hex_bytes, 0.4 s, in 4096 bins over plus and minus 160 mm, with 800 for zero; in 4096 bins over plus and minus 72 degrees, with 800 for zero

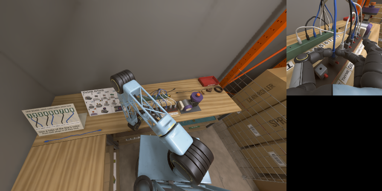R 97 909 506, 66 21 72, 73 1 -68, 5, tips 0 -17 158, 30 94 176, 0 11 161, -30 95 176. Base. Head 3 53. Camera 1004, 0 80 60, 100 0 0

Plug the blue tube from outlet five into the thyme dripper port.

7DA7FD80A800800800FFF800800800800800800800800800800800800800800800800800
